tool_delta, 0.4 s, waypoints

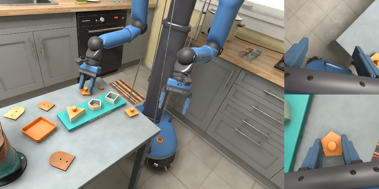R -193 577 730, -14 90 -42, -95 0 32, 40. L 212 496 565, -9 89 -45, -98 0 19, 94. Camera 610, 10 61 78, 99 -16 0

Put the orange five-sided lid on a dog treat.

R499501500500500500474 L500500500
